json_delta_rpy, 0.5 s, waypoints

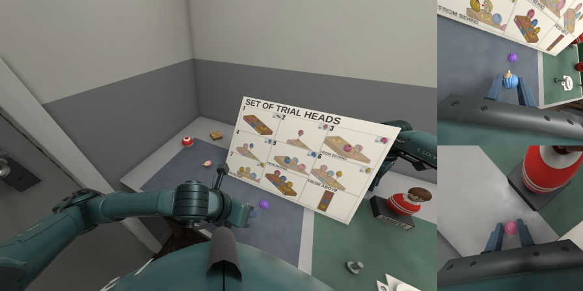R 430 -547 18, -26 -18 -95, -55 84 -1, 30. L 305 -73 62, 28 -62 -74, -56 -73 40, 31. Base. Camera 113 2 473, 75 2 -66, 2 -100 0

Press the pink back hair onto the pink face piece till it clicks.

{"right": {"position": {"x": -0.7, "y": -11.0, "z": 23.0}, "rotation": {"roll": 0.0, "pitch": 0.0, "yaw": 0.5}, "grip": 0.24}, "left": {"position": {"x": 0.0, "y": -0.2, "z": 0.2}, "grip": 0.25}}
